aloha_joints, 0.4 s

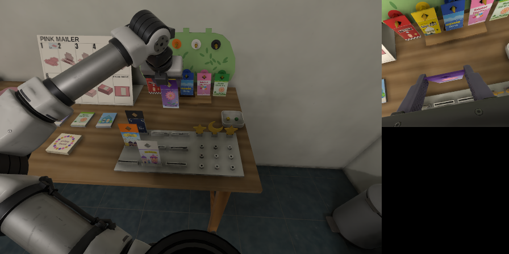R joints -73 104 65 113 91 81 137, 758 93 961, 57 -2 -82, -3 -100 0, 60. Torso joints 447. Base. Camera 252 2 1243, 72 2 -69, 3 -100 0
[-1.274, 1.808, 1.131, 1.973, 1.587, 1.416, 2.387, 0.55, 0.447, 0.000, 0.000, 0.000]

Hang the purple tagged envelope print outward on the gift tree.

[-1.135, 1.852, 1.152, 1.604, 1.574, 1.407, 2.616, 0.51, 0.447, 0.000, 0.000, 0.000]
